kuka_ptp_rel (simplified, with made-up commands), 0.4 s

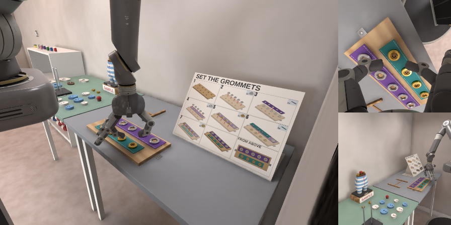R joints 45 43 43 142 -93 33 -85, 377 -15 68, 0 0 -100, -87 50 -1, 47, tips 0 -36 158, 30 117 164, 0 34 160, -30 119 162. Torso joints 863. Camera 108 -553 435, 59 70 -41, 77 -64 1

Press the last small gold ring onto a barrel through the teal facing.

PTP_REL {A1 10.55, A2 -8.51, A3 13.08, A4 1.43, A5 18.68, A6 4.21, A7 -17.91}
GRIP(47.0)
SET_index({index_x 0.0, index_y 3.9, index_z -3.4})
SET_ring({ring_x 0.0, ring_y 0.9, ring_z -0.4})
